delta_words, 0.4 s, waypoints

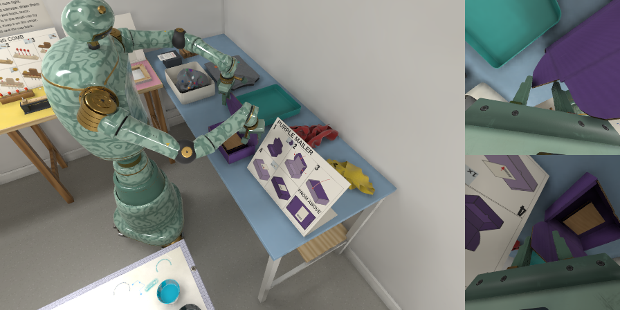R 102 894 891, 19 93 33, -98 16 14, 40. L -32 879 1138, -5 100 3, -33 1 -94, 40. Base. Camera 1058, 0 76 65, 100 0 0

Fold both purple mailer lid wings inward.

R left 24 down 10 away 1 tipaway 9 cw 33 tipleft 5 close 1 L left 6 down 1 near 23 ccw 29 tipright 1 close 1 B500500500
